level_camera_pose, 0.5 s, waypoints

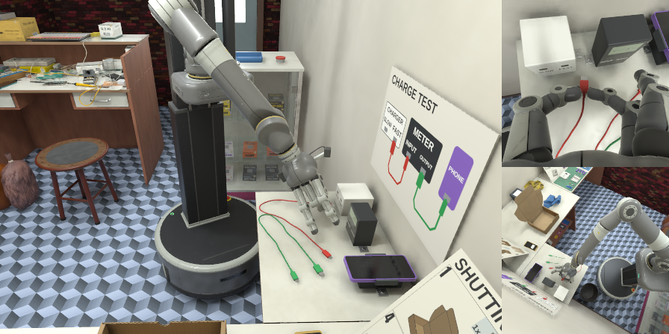R 219 590 766, 59 79 -19, -23 -6 -97, 8, tips 0 -18 158, 30 94 177, 0 13 161, -30 107 171. Base. Camera 644, 0 52 85, 100 0 0
R555647442559579481477494403008t500500500i500500500m500500500r500500500 B500500500

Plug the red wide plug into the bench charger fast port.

R558648449561579490488497401000t500512493i500499500m500482489r500499501
